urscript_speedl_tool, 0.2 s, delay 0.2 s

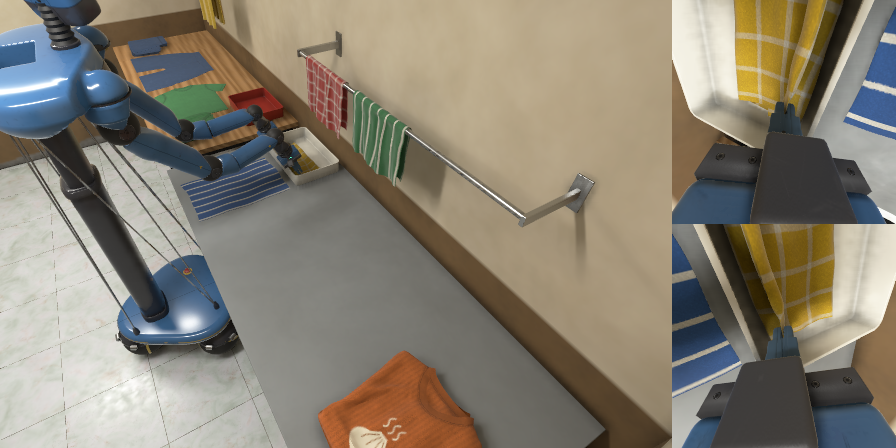R -185 1084 1476, 36 91 20, 79 -41 46, 3. L -304 1084 1683, 35 91 20, -79 41 -45, 3. Base. Camera 1133, -1 70 72, 100 1 0

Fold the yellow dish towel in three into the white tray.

speedl(in_tool([0.002, 0.056, -0.050, -0.25, 0.02, 0.01]), a=5) # right
rq_move(243) # right
speedl(in_tool([-0.003, -0.056, -0.048, 0.24, 0.02, -0.01]), a=5) # left
rq_move(255) # left
set_base([0.000, 0.000, 0.00])
